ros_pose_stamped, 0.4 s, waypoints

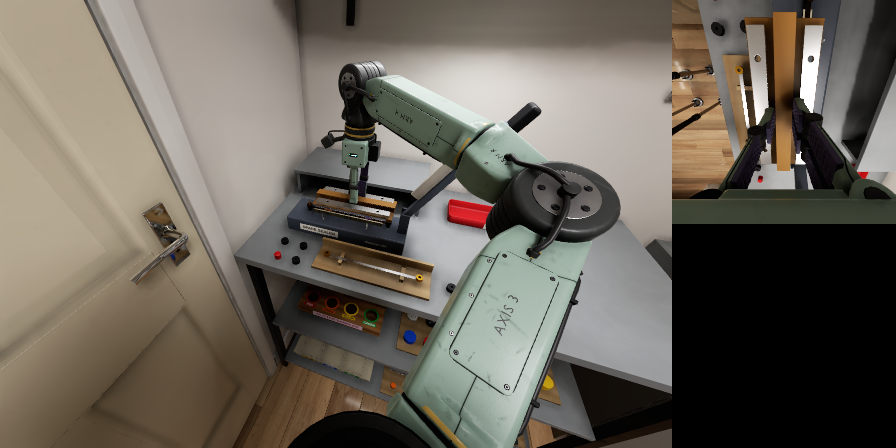R 763 84 168, 1 0 -100, 99 -12 1, 21. Base. Head 13 40. Camera 239 18 508, 75 17 -64, 22 -98 0
pose: {position: {x: 0.7634, y: 0.0838, z: 0.1684}, orientation: {x: 0.748, y: 0.664, z: 0.006, w: 0.003}}
gripper: {position: 0.0212}
base: {forward: 0.0000, left: 0.0000, turn_left: 0.000}
head: {pan: 0.218, tilt: 0.697}

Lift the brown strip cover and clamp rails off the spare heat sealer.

pose: {position: {x: 0.6395, y: 0.0034, z: 0.1694}, orientation: {x: 0.748, y: 0.664, z: 0.002, w: 0.000}}
gripper: {position: 0.0155}
